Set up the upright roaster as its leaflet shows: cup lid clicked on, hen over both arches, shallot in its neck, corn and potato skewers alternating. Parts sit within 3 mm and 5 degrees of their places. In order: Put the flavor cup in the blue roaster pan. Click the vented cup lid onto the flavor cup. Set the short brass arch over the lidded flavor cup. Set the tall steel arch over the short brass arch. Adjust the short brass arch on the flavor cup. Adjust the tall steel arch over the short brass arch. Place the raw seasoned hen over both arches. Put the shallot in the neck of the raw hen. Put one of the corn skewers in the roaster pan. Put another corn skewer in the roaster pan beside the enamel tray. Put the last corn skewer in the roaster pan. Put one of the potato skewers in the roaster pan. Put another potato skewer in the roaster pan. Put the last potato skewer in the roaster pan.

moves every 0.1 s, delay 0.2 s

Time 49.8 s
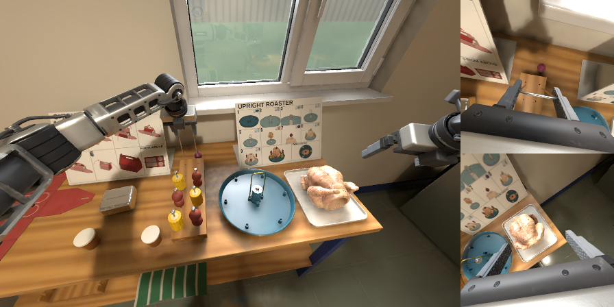C541 R604569325512587548597500475110e627544237 L458585379498593537600500504061e412544303 E506541

L522491470500519499500
L522492471500519500500
L524493472500519500500
L525494473500518500500
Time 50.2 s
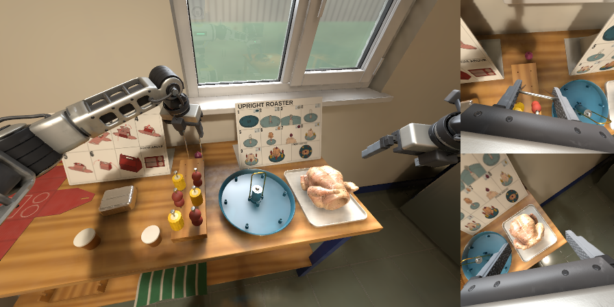C541 R604569325512587548597500475110e627544237 L468580366510592537597500476061e408543301 E506541

L526496475500518500500
L528498477499519499500
L530500479499519499500
L531502482500519500500
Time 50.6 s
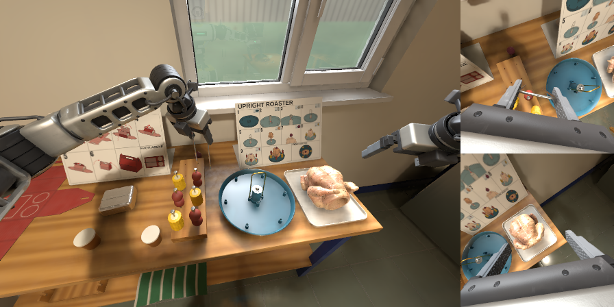C541 R604569325512587548597500475110e627544237 L479577354520592533586500449061e408544301 E506541

L532505484501518500500
L533508486500518499500
L534510489500519499500
L535512491500519500500
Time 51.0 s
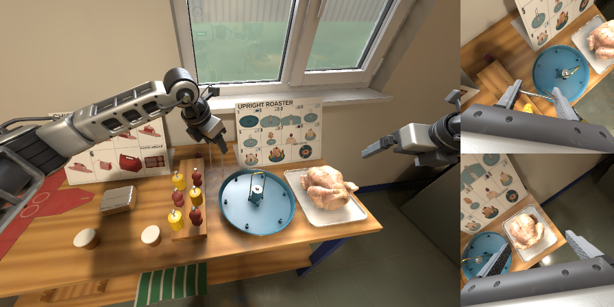C541 R604569325512587548597500475110e627544237 L493579346529592526568500427061e414546304 E506541

L536513492500518500500
L536514493501518499500
L536515493501518499500
L535516493500518500500
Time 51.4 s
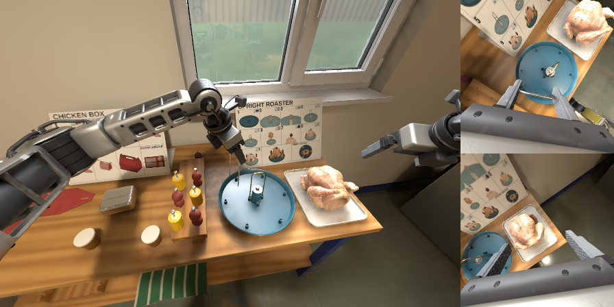C541 R604569325513587548597500475110e627544237 L509584342535592517544499410061e425548307 E506541

L532520494500516500500
L526524495501513499500
L515523497501508499500
L505519499
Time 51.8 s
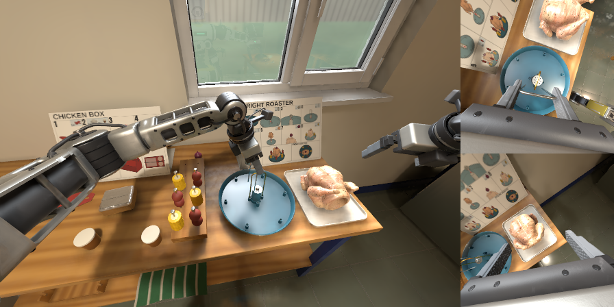C541 R604569325513587548597500475110e627544237 L524593339539592507519499402061e437552308 E506541

L501510499
hold
L500500500
hold
